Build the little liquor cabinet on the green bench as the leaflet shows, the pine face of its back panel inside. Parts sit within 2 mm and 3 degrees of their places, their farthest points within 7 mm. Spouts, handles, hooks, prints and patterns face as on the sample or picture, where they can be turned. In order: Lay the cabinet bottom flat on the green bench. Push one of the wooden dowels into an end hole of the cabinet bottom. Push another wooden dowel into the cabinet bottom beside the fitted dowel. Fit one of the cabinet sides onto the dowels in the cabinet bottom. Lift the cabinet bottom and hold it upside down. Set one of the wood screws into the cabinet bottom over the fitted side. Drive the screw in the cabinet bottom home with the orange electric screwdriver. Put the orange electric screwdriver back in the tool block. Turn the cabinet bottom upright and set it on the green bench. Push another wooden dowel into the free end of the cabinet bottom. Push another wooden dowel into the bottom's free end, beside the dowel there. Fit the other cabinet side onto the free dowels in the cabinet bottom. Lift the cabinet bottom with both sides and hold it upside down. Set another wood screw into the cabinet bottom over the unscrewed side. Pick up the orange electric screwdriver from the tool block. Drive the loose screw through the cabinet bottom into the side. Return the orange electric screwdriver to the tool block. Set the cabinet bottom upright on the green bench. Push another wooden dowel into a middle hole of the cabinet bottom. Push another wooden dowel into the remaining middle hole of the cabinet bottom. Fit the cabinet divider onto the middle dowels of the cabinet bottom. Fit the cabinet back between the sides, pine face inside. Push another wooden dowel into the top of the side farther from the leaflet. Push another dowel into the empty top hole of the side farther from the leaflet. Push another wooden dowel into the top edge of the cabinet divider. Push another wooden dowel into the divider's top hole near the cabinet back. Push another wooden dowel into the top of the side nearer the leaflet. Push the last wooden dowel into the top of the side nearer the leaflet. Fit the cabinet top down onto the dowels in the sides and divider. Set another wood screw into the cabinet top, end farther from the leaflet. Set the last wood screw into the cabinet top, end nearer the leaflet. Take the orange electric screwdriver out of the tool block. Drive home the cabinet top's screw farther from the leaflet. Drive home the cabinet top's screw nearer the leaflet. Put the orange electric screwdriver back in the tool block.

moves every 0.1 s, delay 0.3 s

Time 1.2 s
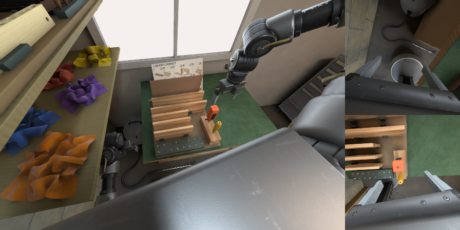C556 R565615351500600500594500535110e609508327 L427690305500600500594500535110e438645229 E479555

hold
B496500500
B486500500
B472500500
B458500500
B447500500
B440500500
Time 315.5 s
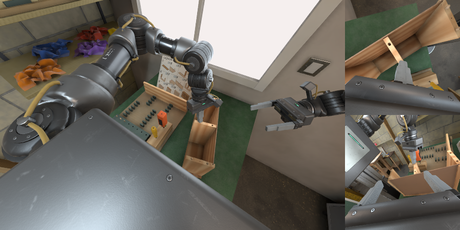C556 R581594311406535498508527596110e638557248 L534623324515595473412501453000e468545366 E534555

L481476510499496500500e473482503
L467478517498493499500e455486504
L457484523497490499500e442492503
L453492529497488499500
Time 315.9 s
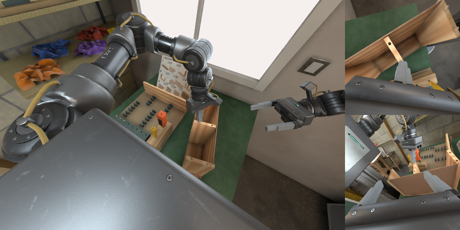C556 R581594311406534498508528596110e637557247 L532620325515595472412500452000e465543365 E534555

L453498532497488499500
L454503531498489499500
L453505529498489499500
L452509526498489500500
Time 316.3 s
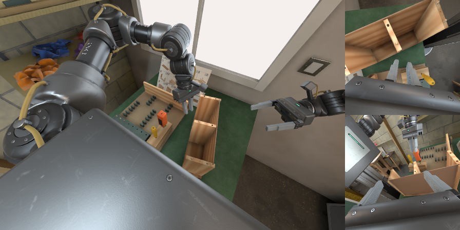C556 R581593311406534498508527596110e638557248 L517613334520594472419499441022e444539367 E534555

L451512525499489500500
L451515523500490500500
L451518521500490500500e453508478
L451521519500490500500
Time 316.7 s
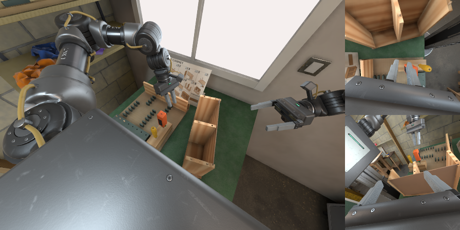C556 R581594311406534498508527596110e638557247 L497615346526593472430498429022e418543362 E534555

L453522516500490500500
L451525514500490500500
L452527512500490501500
L452529510501490501500
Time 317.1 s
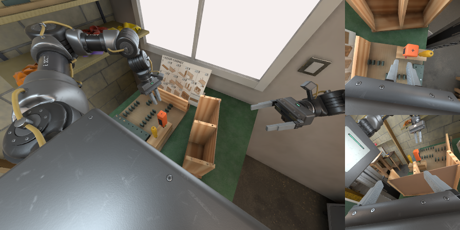C556 R581593311406534498508527596110e638557247 L477622355530592476441498420022e399547353 E534555

L454530508501491501500
L454532505501491501500
L455533503501491502500
L456535500502491502500
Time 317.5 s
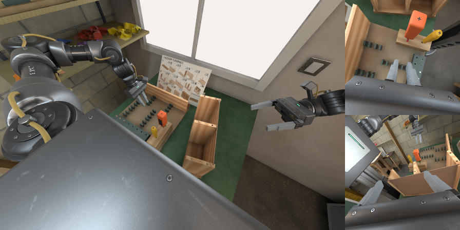C556 R581593311406534498508527596110e638557247 L457633360533592480453498412022e384552343 E534555

L457537499502491502500
L459538497502491502500
L461539496501491502500
L465540495501491502500
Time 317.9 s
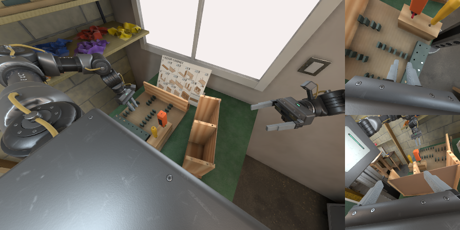C556 R581593311406534498508527596110e638557247 L438647362533593486464498407022e376554333 E534555

L470539495502492503500
L477531495502494503500
L486521497501496501500
L493510499
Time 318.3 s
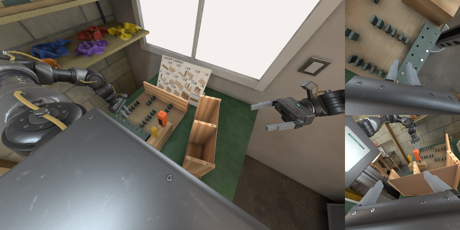C556 R581593311406534498508527596110e638557247 L423663360532594491477499403022e372556329 E534555

hold
L500500500
hold
L500500499500500501500
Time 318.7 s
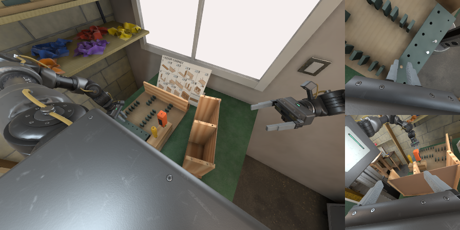C556 R581593311406534498508527596110e638557247 L415673359531595494483500402022e373557330 E534555

hold
hold
L498505500
L495511500
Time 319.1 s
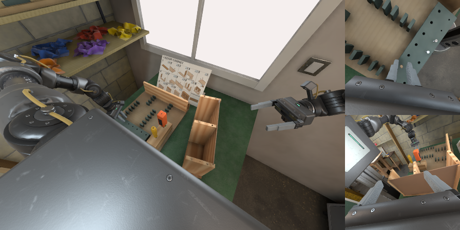C556 R581593311406534498508527596110e638557247 L415673359530595495483500402022e373557330 E534555

L495514499
L497512500
L499507500
L499502500501499500500
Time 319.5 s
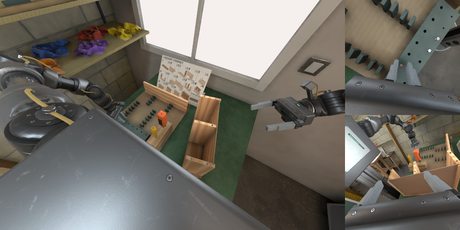C556 R581593311406534498508527596110e638557247 L414676359530595494483500401022e374558331 E534555

hold
L500500499500500500478
hold
L500500500
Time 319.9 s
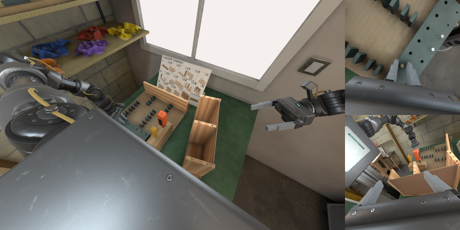C556 R581593311406534498508527596110e638557247 L414679359530595495483500401022e375559332 E534555

hold
hold
hold
L500499500
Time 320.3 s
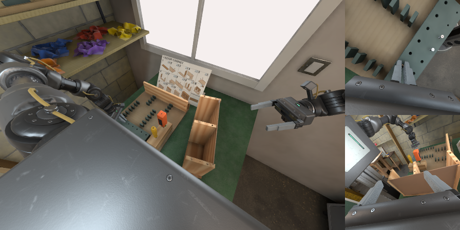C556 R581593311406534498508527596110e638557247 L414679359530595495483500401007e375559332 E534555

L500493500
L500485500
L500478500
L502474499
L511469501499500499500
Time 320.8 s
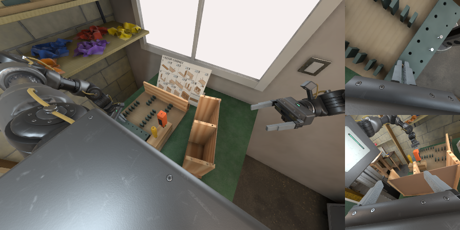C556 R581593311406534498508527596110e638557247 L414677359530595495483500401006e375559332 E534555

L523465502498500498500
L534462504497501497500
L541462505497501497500
L545463505497501498500
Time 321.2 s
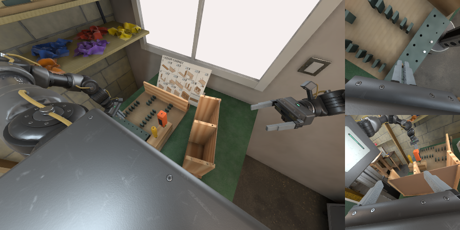C556 R581593311406534498508527596110e638557247 L416666359531595495483500401006e371555327 E534555

L547465503497501498500
L548468501498501498500
L550469500498501498500
L550471499498502499500
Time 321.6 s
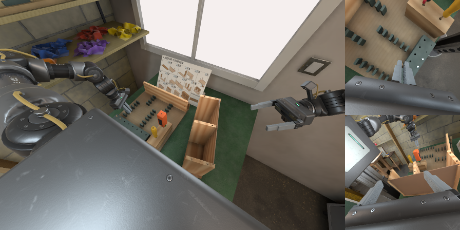C556 R581593311406534498508527596110e638557247 L433650361534594491482497402006e371554328 E534555

Re500500501 L550473497498502499500e525496527
L552473495498502499500
L551474494
L551477491498501500500
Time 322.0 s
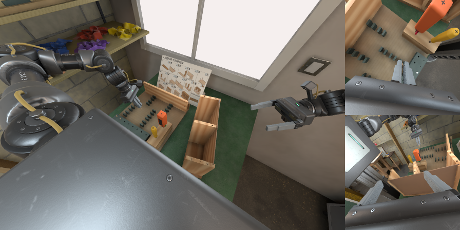C556 R581593311406534498508527596110e638557247 L453638361535593488480495402006e378554336 E534555

L552477489499502500500
L552478487499502500500
L551479485e543489525
Re501498499 L551481483500502501500e548488525
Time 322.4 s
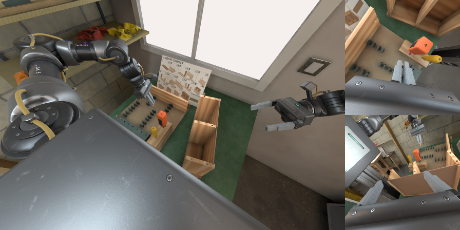C556 R581594311406534498508527596110e638557247 L474628358535592485479492403006e390553348 E534555

L551483480e550488522
L550486478500502501500e552490519
L551483477501502500500
L550487474501502501500
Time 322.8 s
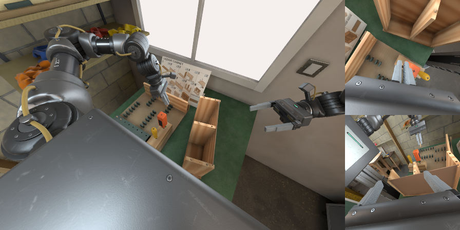C556 R581595311406535498508527596110e638557247 L495621351534593484476492403006e409549358 E534555

L549490472501501501500
L548493471502501501500
L548495470503502501500
L547499469503502500500e564493496
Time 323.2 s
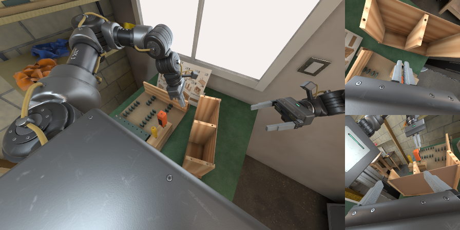C556 R581594311406534498508527596110e638557247 L516614341532593484474493404006e431544365 E534555

L546502468503501500500e563493492
L544506470503501501500
L541509474503501501500
L532509480503501500500
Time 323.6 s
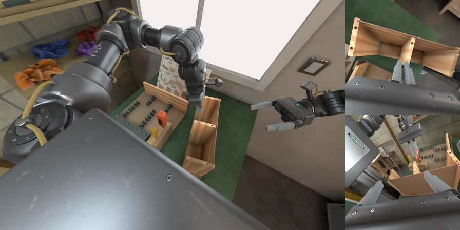C556 R581594311406534498508527596110e638557247 L535613329531594487472496404006e457541366 E534555

L521507488
L509503495
L502501499500500500500
hold
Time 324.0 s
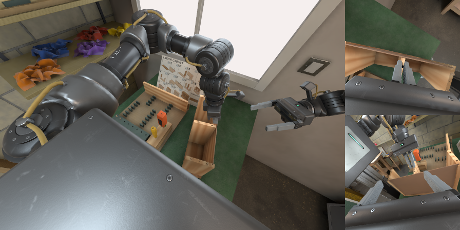C556 R581594311406534498508527596110e638557247 L550616319529595491471500404006e480541361 E534555

hold
hold
L495504500
L491507501
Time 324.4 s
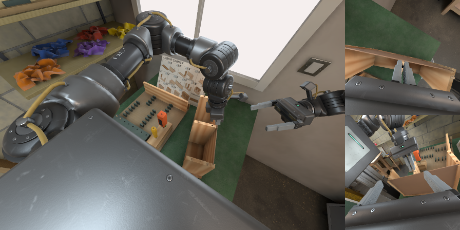C556 R581594311406534498508527596110e638557247 L552617319530595491471500404006e484542360 E534555

L491509502
L495508502
L498507500
L500506499
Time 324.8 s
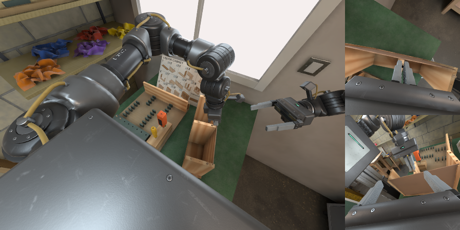C556 R581594311406534498508527596110e638557247 L550619319529595491471500404006e482543361 E534555

L500504499
hold
hold
L500504500
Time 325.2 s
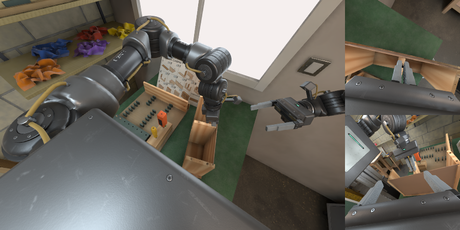C556 R581594311406534498508527596110e638557247 L549621319529595491471500404006e481545361 E534555

L500505500
hold
L500503499
hold
